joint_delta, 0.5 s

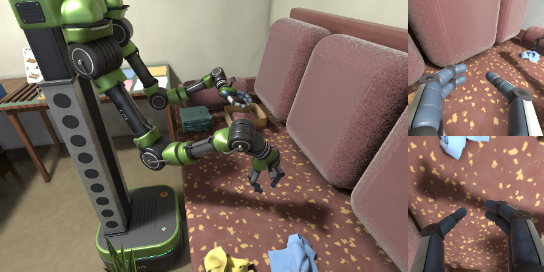R joints 32 20 101 23 -81 152, 582 -472 850, 9 -1 -100, -100 -2 -9, 32, tips 0 -25 146, 12 24 146, -12 24 147. L joints -3 15 97 74 -91 37, 644 -1 925, 65 -67 -36, -71 -71 2, 34, tips 0 26 145, 12 -25 146, -12 -25 146. Torso joints 519. Base. Camera 322 -1043 1454, 9 83 -55, 99 -14 -5

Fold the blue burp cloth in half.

R573567354427575582501t500500499i500500500m500500499 L481523407577475345500t500500500i500500500m500500500 B500500500
